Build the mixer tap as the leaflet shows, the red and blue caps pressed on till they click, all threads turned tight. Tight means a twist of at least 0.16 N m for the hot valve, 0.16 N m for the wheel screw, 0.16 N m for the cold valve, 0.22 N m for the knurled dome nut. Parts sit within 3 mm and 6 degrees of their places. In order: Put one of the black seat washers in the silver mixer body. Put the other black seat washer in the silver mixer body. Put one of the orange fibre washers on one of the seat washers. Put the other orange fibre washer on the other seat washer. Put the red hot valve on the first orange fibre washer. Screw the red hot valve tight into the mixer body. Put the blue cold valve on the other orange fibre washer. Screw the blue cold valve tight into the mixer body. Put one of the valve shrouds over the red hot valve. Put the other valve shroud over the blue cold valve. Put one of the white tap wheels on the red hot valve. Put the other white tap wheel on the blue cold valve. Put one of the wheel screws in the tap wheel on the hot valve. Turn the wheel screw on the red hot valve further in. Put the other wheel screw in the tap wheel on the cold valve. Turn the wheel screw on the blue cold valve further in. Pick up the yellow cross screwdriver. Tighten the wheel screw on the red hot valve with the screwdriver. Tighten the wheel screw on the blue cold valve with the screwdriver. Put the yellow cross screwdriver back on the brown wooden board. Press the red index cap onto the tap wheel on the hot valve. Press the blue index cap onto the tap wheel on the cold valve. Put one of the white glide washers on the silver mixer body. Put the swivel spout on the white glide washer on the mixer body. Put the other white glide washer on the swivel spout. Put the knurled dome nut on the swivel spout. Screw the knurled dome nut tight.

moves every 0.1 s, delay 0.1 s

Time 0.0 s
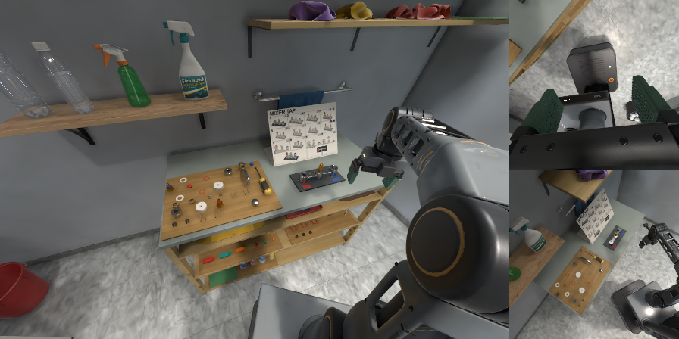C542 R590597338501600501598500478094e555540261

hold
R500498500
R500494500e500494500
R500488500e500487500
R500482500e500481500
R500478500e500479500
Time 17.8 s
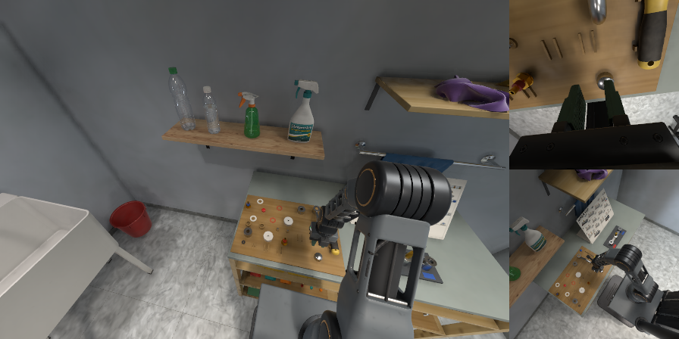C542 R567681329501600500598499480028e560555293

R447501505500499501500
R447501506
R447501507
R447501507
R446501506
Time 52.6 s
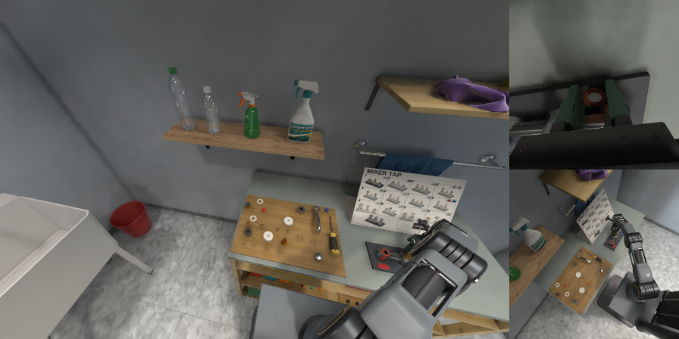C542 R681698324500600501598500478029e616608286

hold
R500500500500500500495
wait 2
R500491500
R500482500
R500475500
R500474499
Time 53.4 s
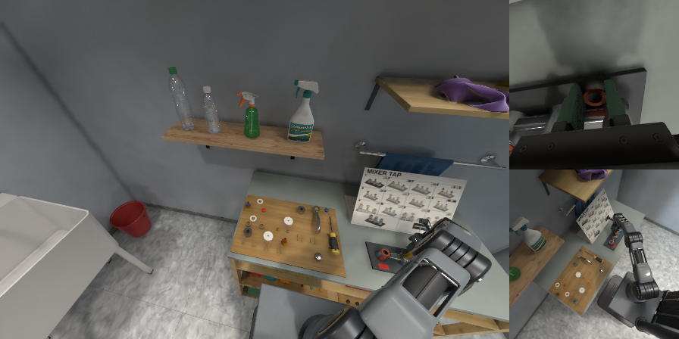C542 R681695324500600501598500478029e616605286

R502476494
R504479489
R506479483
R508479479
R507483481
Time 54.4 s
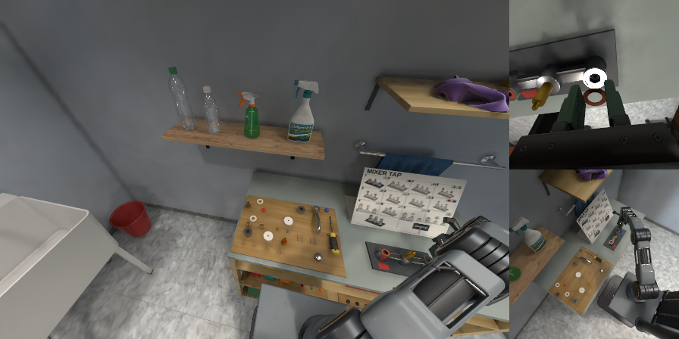C542 R684676313500600501598500478029e615591279

R500510500
R499520500
R500522500
R500517500
R500513500
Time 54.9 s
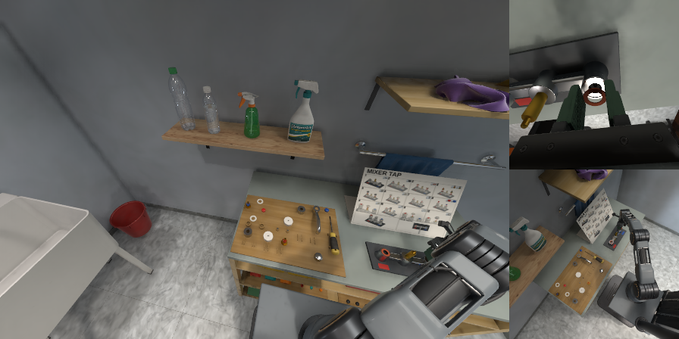C542 R684684313500600501598500478029e616595280

R500510500
R500505500
hold
hold
R500501500499500500511
hold
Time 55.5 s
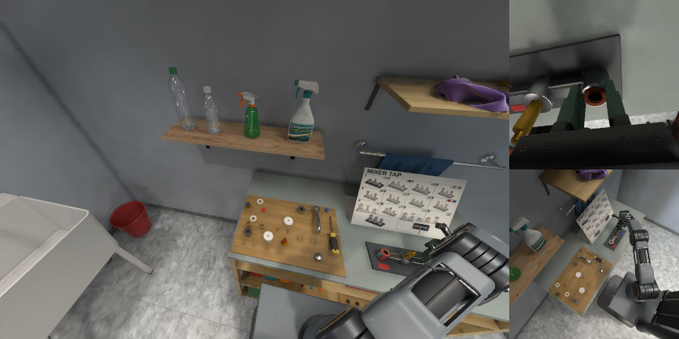C542 R684687313501600501598500478029e617597280

hold
hold
hold
hold
R499494500500500500494
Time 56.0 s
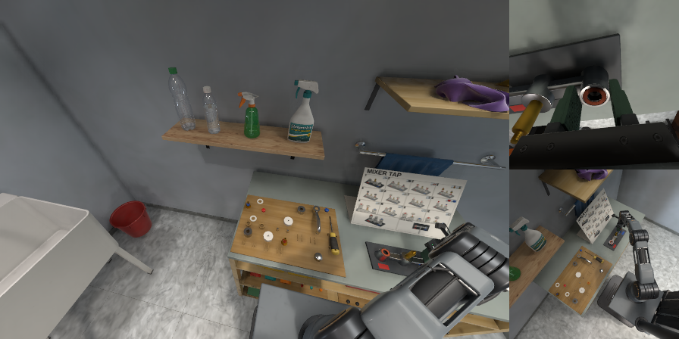C542 R684687313501600500598499478040e617598281

R498484500
R494472501
R487465502500501500500
R478464504
R468468505500501501500
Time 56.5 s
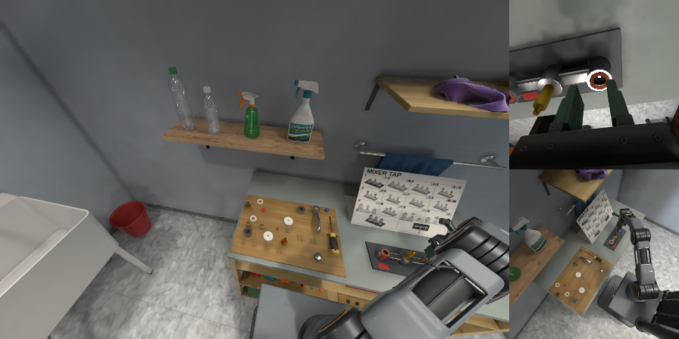C542 R681677314501600500597499478034e614588280

R460474506500501501500
R454480507500501500500
R451486507500502500500
R449492507
R449496507500501501500
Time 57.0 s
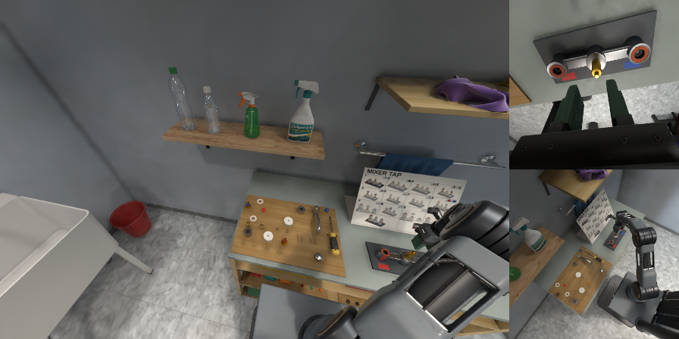C542 R660664317501600500597499475034e600567279

R448498507500501501500
R448501508
R448503508499501501500
R449504507499502501500
R449505507
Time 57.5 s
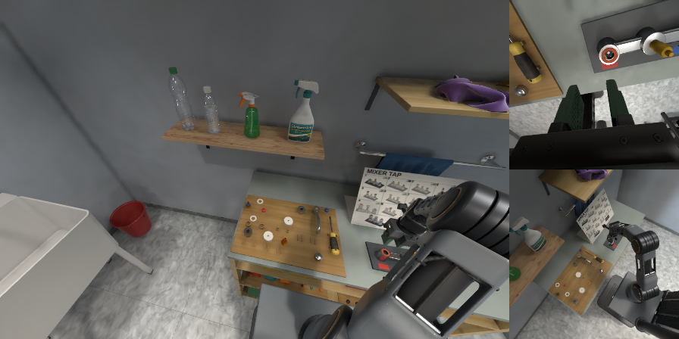C542 R631663322501600500596499474034e585556280

R449506507500501500500
R450507507500501500500
R450508507
R450508508501501501500
R450508508500502501500
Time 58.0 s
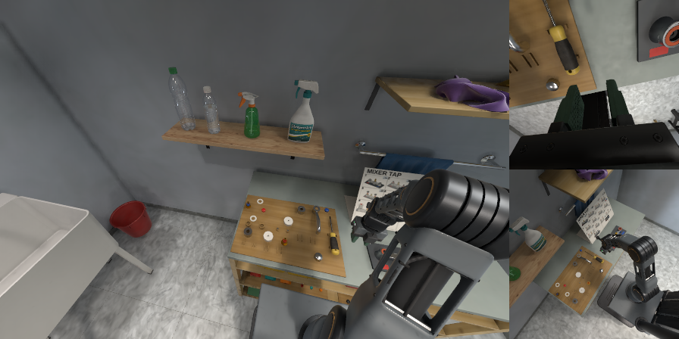C542 R604667326501600500596499471034e573551282

R449508507
R449509508500501500500
R450508508
R450508508500501501500
R450508508500502501500
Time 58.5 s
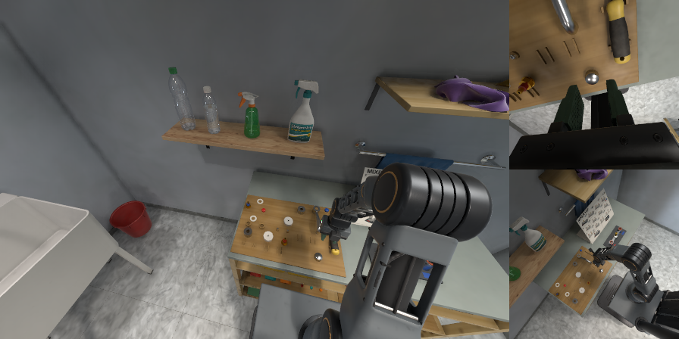C542 R576671330501600500595499469034e561550286

R450509508
R449509508
R451510508500501501500
R454512508
R463514506500501500500
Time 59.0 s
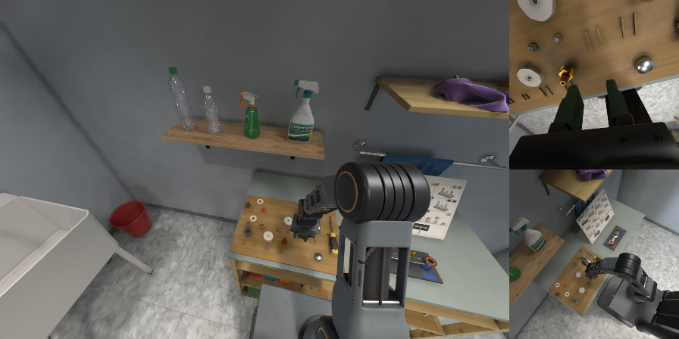C542 R548676334500600500594499467034e548553292

R476515504
R488511503
R495505502501500501500
hold
hold
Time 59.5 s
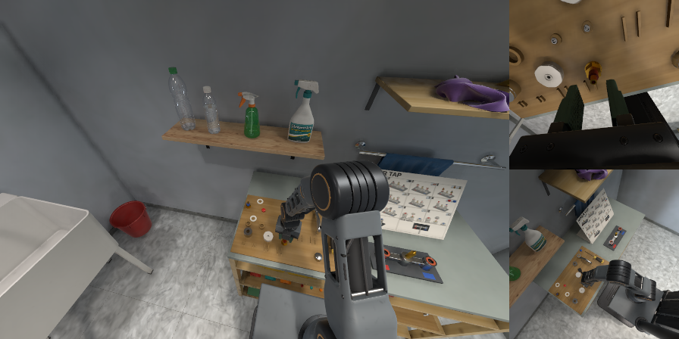C542 R537682336501600500594499466034e542557297

hold
R501509502500501500500
R502518503500502500500
R502522503
R501521501
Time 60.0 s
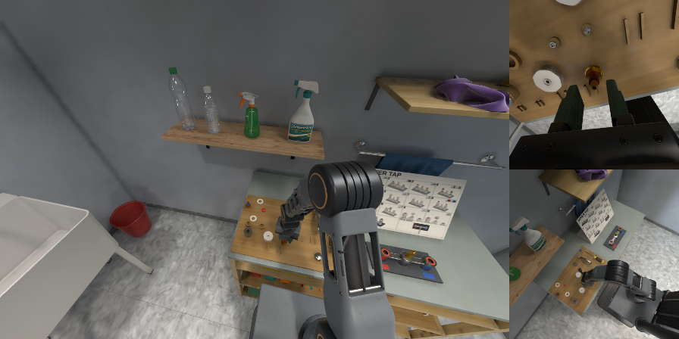C542 R537686337500600500593500464034e541560300

R500519500
R500517499
R500512500
R500506500
hold
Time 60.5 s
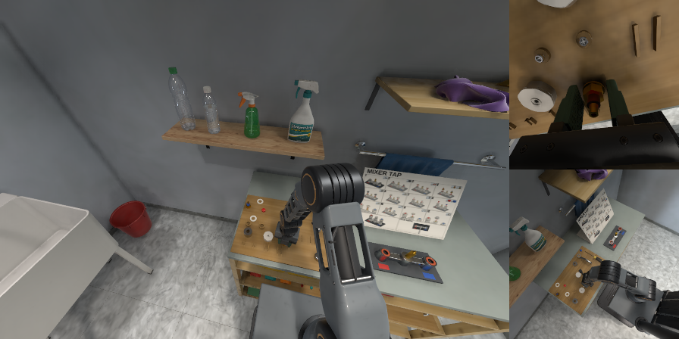C542 R537696337500600500593500464034e541567306

hold
R500500500500500500479
R500501500
hold
hold
hold
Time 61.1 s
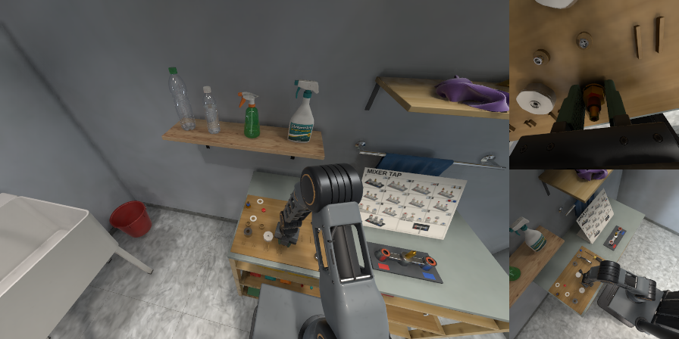C542 R537696337500600500593500464025e541567307

hold
hold
hold
R501489500500498500500
R505478499500493500500
R519473497500484500500
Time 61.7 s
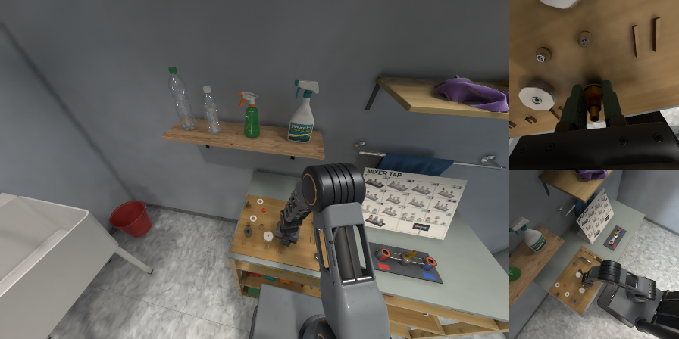C542 R537693337500600501594500467023e541566305

R534476495499475500500
R545481494499470500500
R550485493500467500500
R552488492500466500500
R553491492500467500500
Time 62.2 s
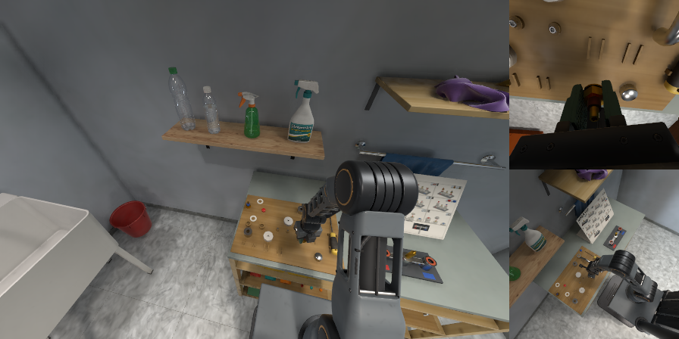C542 R559682334500600500598500518023e553557297

R554492493500467500500
R554492493500466499500
R554491492500466499500
R554491492500466499500
R554492493500466500500
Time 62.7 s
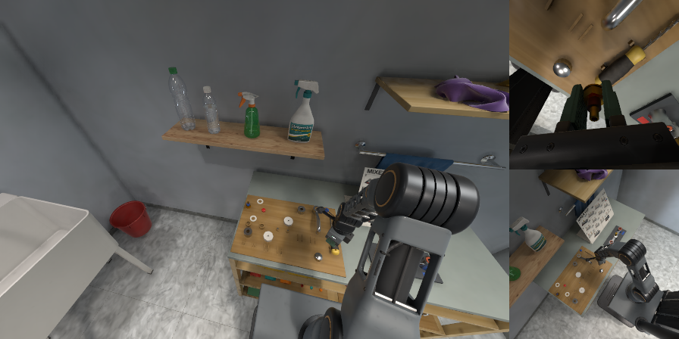C542 R588677329500600500569500573023e568555290

R553492493500467500500
R554492493500467499500
R554492492500466499500
R554492493500466500500
R554493493500467500500
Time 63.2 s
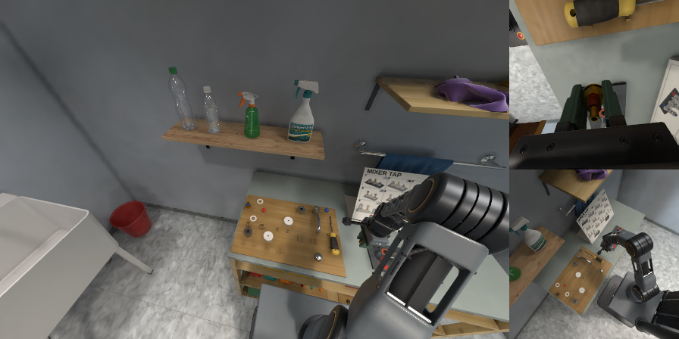C542 R617673325500600500512500599023e581557285

R552495493500468499500
R548498493500470499500
R536504495500476500500
R522508498500483500500
R510506500501491499500
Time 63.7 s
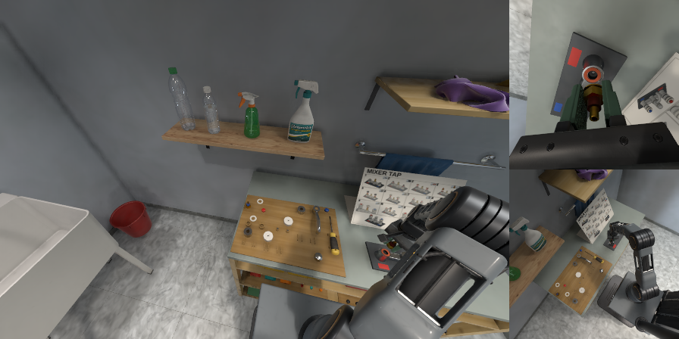C542 R641673321499600500460500592023e593563283

hold
R500500499
hold
R500501500
R500508500
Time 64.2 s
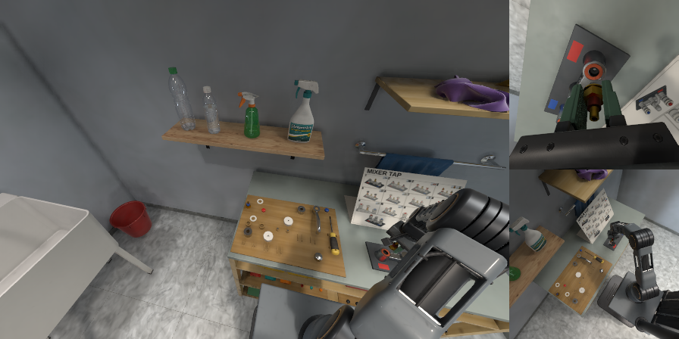C542 R642674321500600501456500590023e594565283

R499516500
R500519500
R500516500
R500513499
R500510500
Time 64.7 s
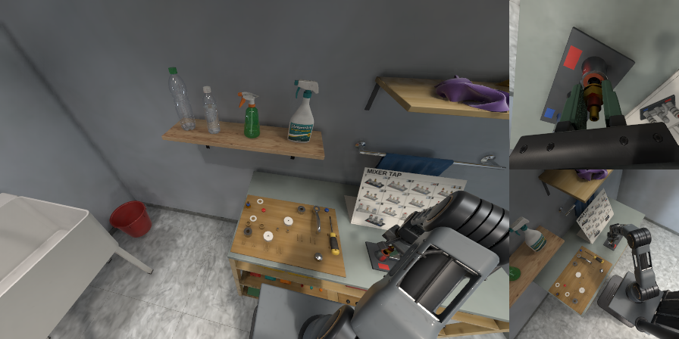C542 R642682321500600500456500590023e597569285

R500509500
R500507500
hold
R500501499499500500500
hold
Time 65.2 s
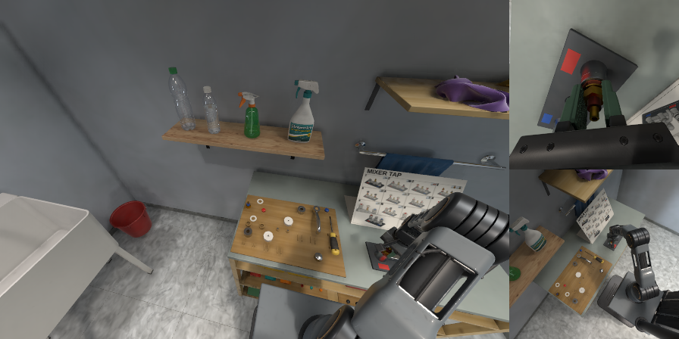C542 R642685321500600501456500590023e599571286

hold
R500501500499522500500
R500501500499544500500
R500501500499551500500
R500501500499551500500
R500501500499551500500
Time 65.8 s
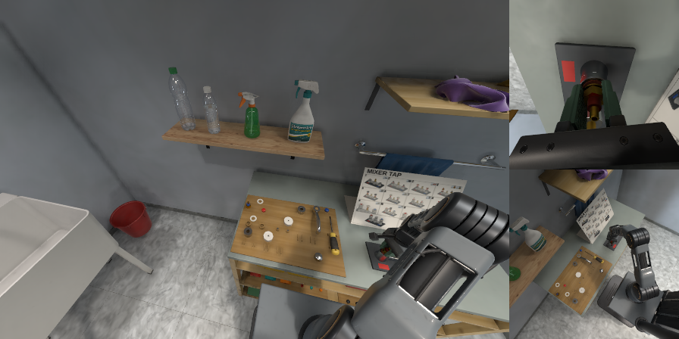C542 R642685321500600501506499600023e599571286

R501501500499552500500
R501501500499552500500
R501501500499552501500
R501501499499552501500
R501501499499551500500
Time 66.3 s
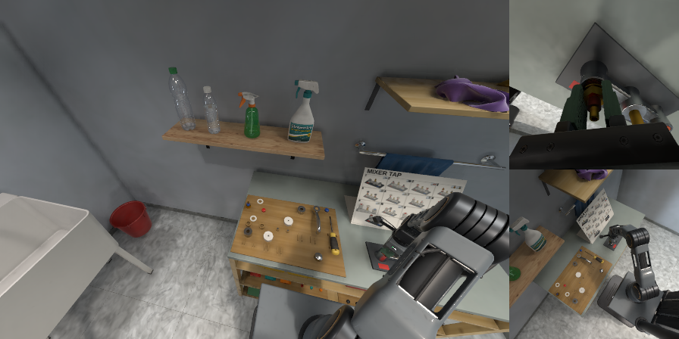C542 R643685321501600501586499551023e599571287

R501501499499551500500
R501501499500552501500
R501501499500552500500
R501501499499552500500
R501501499500552501500
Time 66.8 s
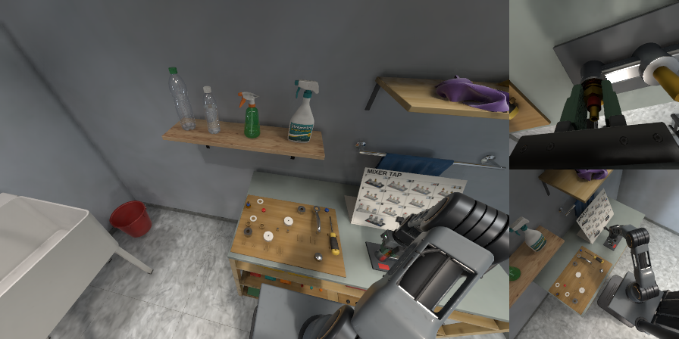C542 R643685321501600500590499457023e599571286

R501501499500552500500
R500501499499551500500
R500501499500551500500
R500501499500552500500
R500501498500552500500
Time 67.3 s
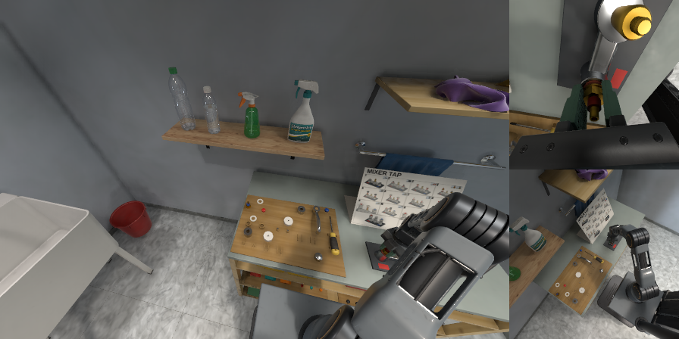C542 R643685321501600500525500403023e599572287

R500501498500552500500
R500501499499551500500
R500501499499551500500
R500501499500552500500
R500501499500552500500
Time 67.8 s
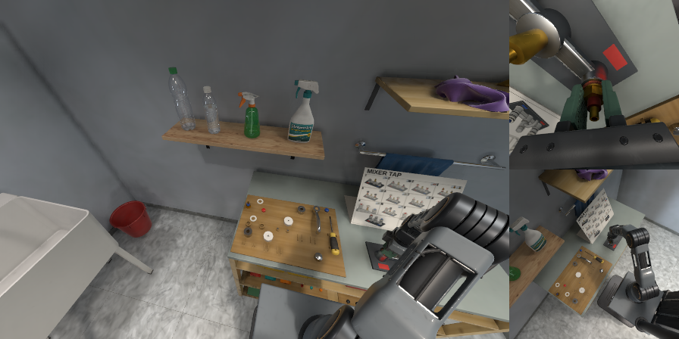C542 R643686321500600500427500432023e599572287

R500501499499551500500
R500501499499552500500
R499501499500552500500
R500501499500551500500
R500501500499548500511
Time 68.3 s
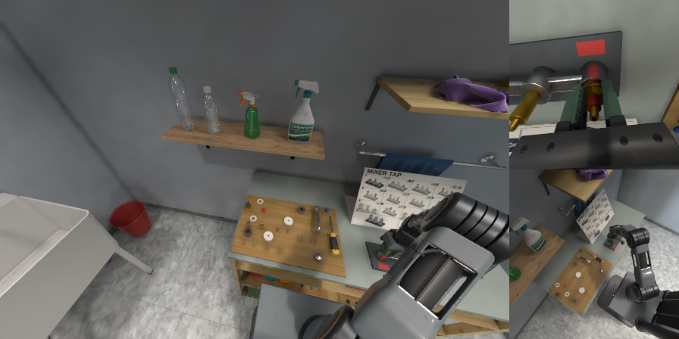C542 R643686321500600500401500514023e599571286

R500501500499530500500
R500501499500510500500
hold
hold
hold
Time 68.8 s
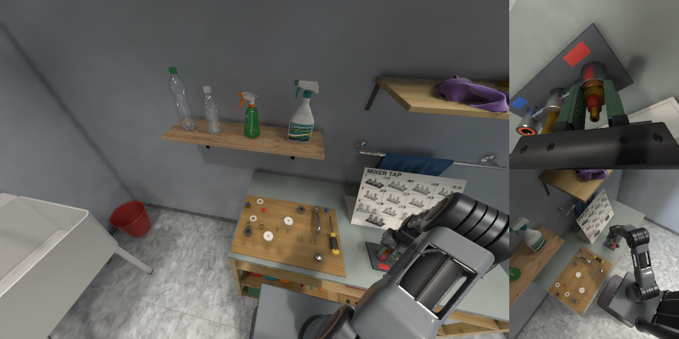C542 R642686321500600500423500564032e599572286

R500500501500496500500
R500499501500478500500
R500499500500458500500
R500500500500449500500
R500500500500448501500
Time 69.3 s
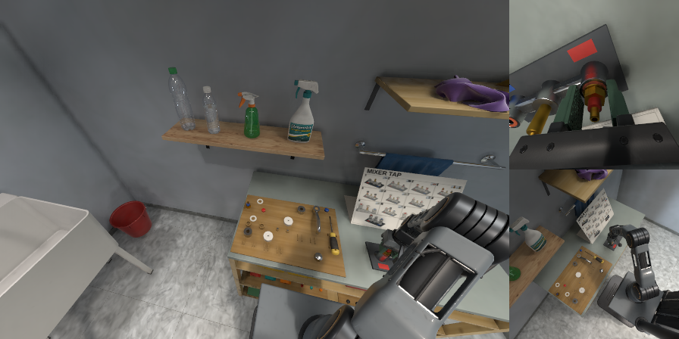C542 R642686321500600500407500536034e599571287

R500500500500448501500
R500500500500448500500
R500500500501447500500
R500500500501447500500
R500500500500447500500
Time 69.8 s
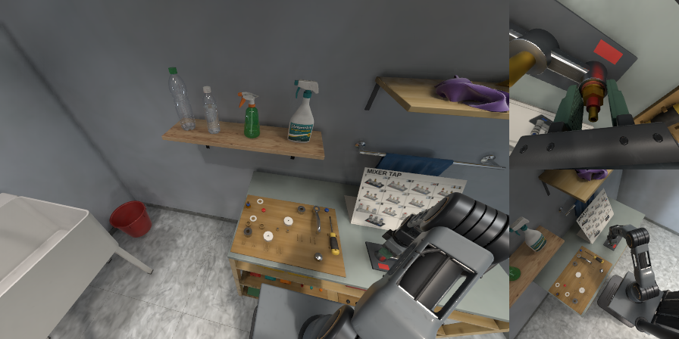C542 R642686321500600500419500441034e599572287

R500500500500447500500
R500500500500448500500
R500500500500448500500
R500500500500447501500
R500500500500447501500
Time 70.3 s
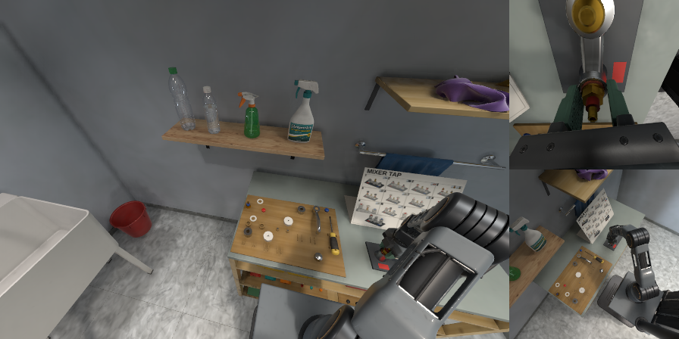C542 R642686321501600500505500400034e599572287

R501500500500447500500
R500500500500447500500
R500500500500448500500
R500500500500448500500
R500500500500447500500
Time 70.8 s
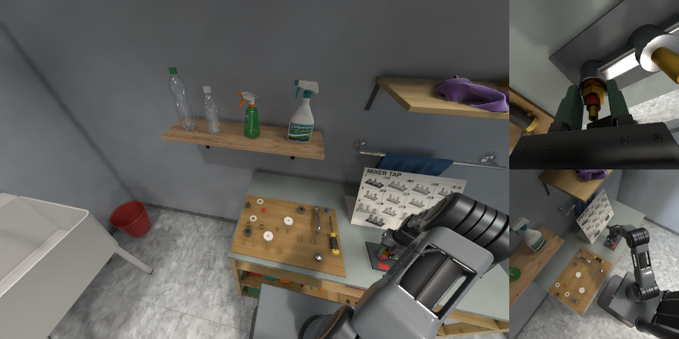C542 R643686321500600500587500451034e599572287

R500500500500447501500
R500500500500448501500
R500500500501448500500
R500500500501447500500
R500499500500447500500
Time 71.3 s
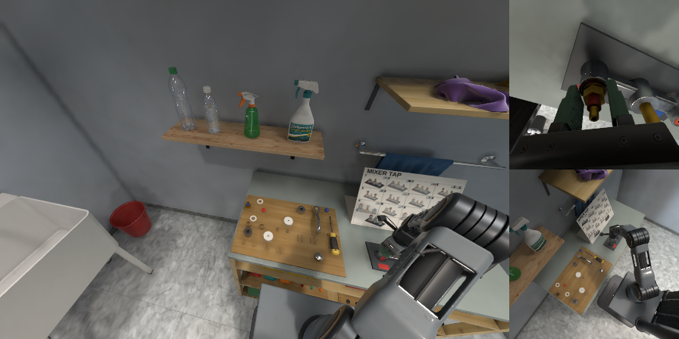C542 R642686321500600500589500546034e599572287

R500500500500447500500
R500500501500451500479
R500500500500467500500
R500500500500485500500
R500500500500495500500
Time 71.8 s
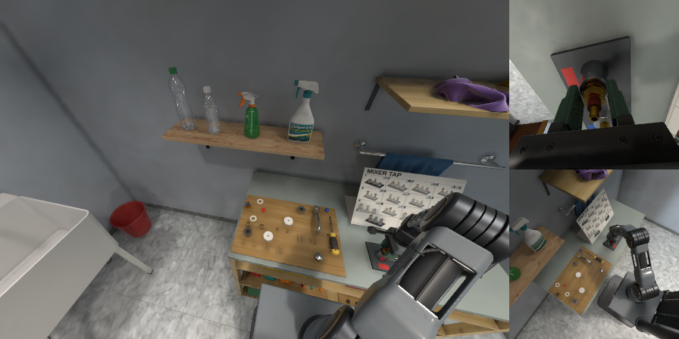C542 R643686321500600500521500598034e599572287

hold
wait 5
R500500499
hold
hold
R500500499500522500500
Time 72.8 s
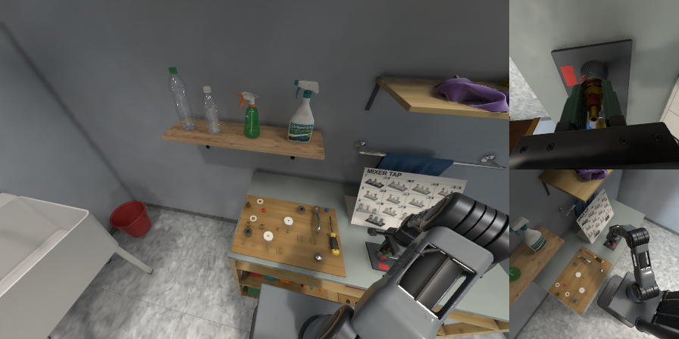C542 R643686321500600500517500599023e599572287

R500500499500545500500
R500500499500553500500
R500500499500553500500
R500500499500554500500
R500500499500554500500
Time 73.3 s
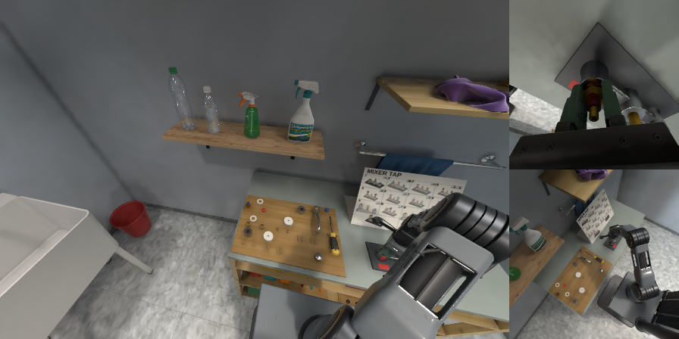C542 R643686321500600500584500555023e599572287

R500500499500554500500
R500500499499554500500
R500500499499554500500
R500500499499554500500
R500500499499553500500
